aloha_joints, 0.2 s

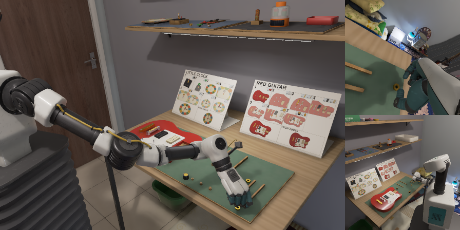R joints 10 56 49 21 -76 97, 249 -769 816, 0 0 -100, -52 -85 0, 15, tips 18 26 106, 17 68 108, 7 44 74, -10 40 66, -21 39 60. Torso joints 348. Base. Camera -480 -915 1504, 81 42 -41, 43 -90 -8
[0.181, 0.975, 0.853, 0.365, -1.333, 1.689, 0.15, 0.018, 0.026, 0.106, 0.017, 0.068, 0.108, 0.007, 0.044, 0.074, -0.010, 0.040, 0.066, -0.021, 0.039, 0.060, 0.348, 0.000, 0.000, 0.000]

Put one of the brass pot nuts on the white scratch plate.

[0.212, 0.950, 0.808, 0.330, -1.308, 1.678, 0.16, 0.018, 0.026, 0.106, 0.017, 0.068, 0.107, 0.007, 0.044, 0.074, -0.010, 0.040, 0.066, -0.021, 0.039, 0.060, 0.348, 0.000, 0.000, 0.000]
